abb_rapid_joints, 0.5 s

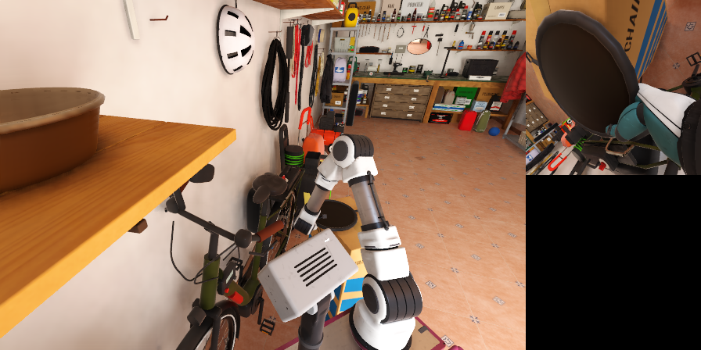R joints 16 39 19 131 -127 59 -36, 823 -255 893, 82 -57 5, -10 -23 -97, 4, tips 15 37 124, 21 57 126, 5 54 125, -11 46 120. Camera 22 412 1666, 79 -39 -48, -45 -89 -1
MoveAbsJ [16.1,39.1,19.0,131.2,-126.9,58.6,-36.3], vmax, fine, tool0;
g_MoveTo 3.7;
Set_thumb [15.4,37.0,123.9];
Set_index [20.6,57.4,126.0];
Set_middle [4.6,54.1,125.4];
Set_ring [-11.3,46.3,119.8];

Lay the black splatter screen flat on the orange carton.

MoveAbsJ [16.0,39.1,19.0,131.2,-126.7,58.7,-36.5], vmax, fine, tool0;
g_MoveTo 29.9;
Set_thumb [14.5,24.1,123.9];
Set_index [20.7,69.3,125.0];
Set_middle [4.6,69.0,125.3];
Set_ring [-11.3,63.3,120.6];
